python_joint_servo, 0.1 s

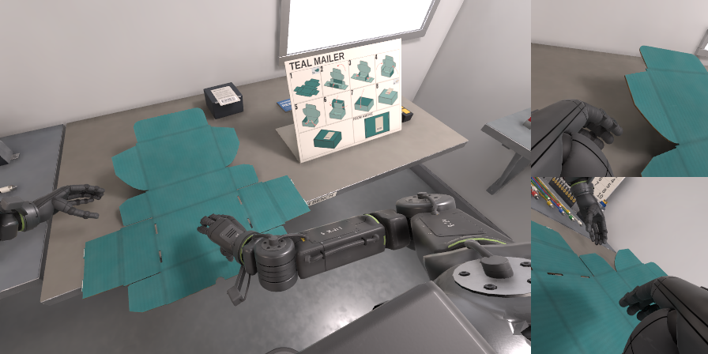R joints 36 44 -81 134 -13 -65 70, 403 -32 47, 37 17 -91, 82 40 41, 81, tips 13 -9 104, 18 88 104, 3 88 105, -11 89 103, -23 85 87. L joints 52 46 -60 65 121 -44 1, 617 209 65, -15 -80 -58, -99 11 9, 67, tips 13 1 104, 18 -79 105, 3 -79 105, -11 -80 103, -23 -80 90. Torso joints 752. Base. Camera 125 -31 570, 60 -27 -76, -41 -91 0
right.servo_j([0.634, 0.769, -1.415, 2.335, -0.231, -1.141, 1.220])
right.gripper.move(0.081)
right.move_thumb(0.013, -0.009, 0.104)
right.move_index(0.018, 0.088, 0.104)
right.move_middle(0.003, 0.088, 0.105)
right.move_ring(-0.011, 0.089, 0.103)
right.move_little(-0.023, 0.085, 0.087)
left.servo_j([0.900, 0.796, -1.039, 1.133, 2.110, -0.768, 0.011])
left.gripper.move(0.067)
left.move_thumb(0.013, 0.001, 0.104)
left.move_index(0.018, -0.079, 0.105)
left.move_middle(0.003, -0.079, 0.105)
left.move_ring(-0.011, -0.080, 0.103)
left.move_little(-0.023, -0.080, 0.090)
torso.move(0.752)
base.move(0.000, 0.000, 0.000)

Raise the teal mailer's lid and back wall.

right.servo_j([0.630, 0.698, -1.427, 2.312, -0.261, -1.181, 1.221])
right.move_thumb(0.013, -0.011, 0.104)
right.move_index(0.018, 0.089, 0.104)
right.move_middle(0.003, 0.089, 0.105)
right.move_ring(-0.010, 0.091, 0.103)
right.move_little(-0.024, 0.088, 0.086)
left.servo_j([0.864, 0.728, -0.968, 1.004, 2.270, -0.804, -0.056])
left.gripper.move(0.072)
left.move_thumb(0.013, 0.003, 0.104)
left.move_index(0.018, -0.081, 0.105)
left.move_middle(0.003, -0.081, 0.105)
left.move_ring(-0.011, -0.082, 0.103)
left.move_little(-0.023, -0.083, 0.089)
